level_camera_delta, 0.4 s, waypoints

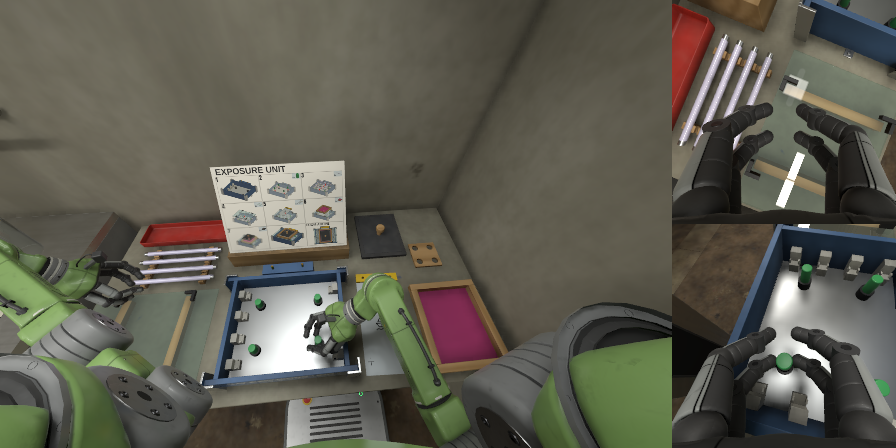R -58 673 139, -65 72 -24, -34 1 94, 16, tips 18 -16 147, 18 16 146, -18 16 147, -18 -16 147. L -569 600 261, 38 91 18, 43 0 -90, 25, tips 18 21 146, 18 -20 146, -18 -20 146, -18 20 146. Base. Camera 770, 0 78 63, 100 0 0

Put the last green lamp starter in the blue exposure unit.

R501507500500500500499t500500500i500500500m500492498r500507497 L500500500500499500501t500500500i500500500m500500500r500500500 B500500500
